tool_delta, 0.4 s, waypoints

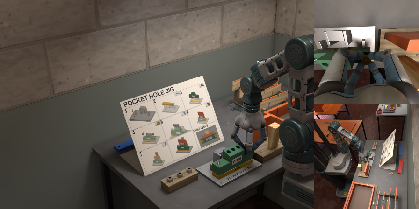R 326 842 1335, 0 100 0, 98 0 -19, 23, tips 0 -23 156, 20 0 157, 0 19 156, -22 0 156. Base. Camera 926, -2 44 90, 100 4 0

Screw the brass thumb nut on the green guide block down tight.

R500499499500500520485t500517492i472500483m500474484r528500483 B500500501
